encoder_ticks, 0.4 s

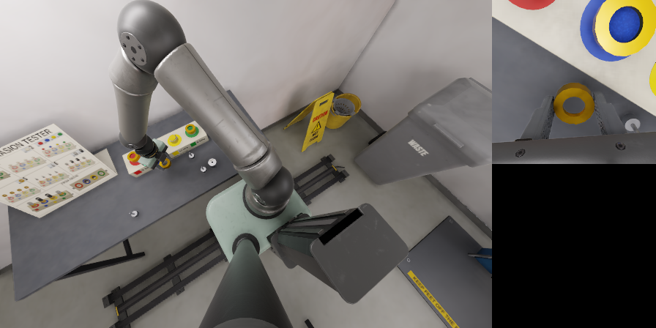R joints -16 43 26 113 -35 32 30, 414 284 64, 0 0 -100, 59 -80 0, 47. Torso joints 534. Base. Camera -19 120 755, 31 -20 -93, -53 -85 0
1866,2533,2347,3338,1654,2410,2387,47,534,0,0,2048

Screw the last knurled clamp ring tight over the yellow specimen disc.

2016,2537,2507,3329,1560,2507,1940,35,533,0,0,2048
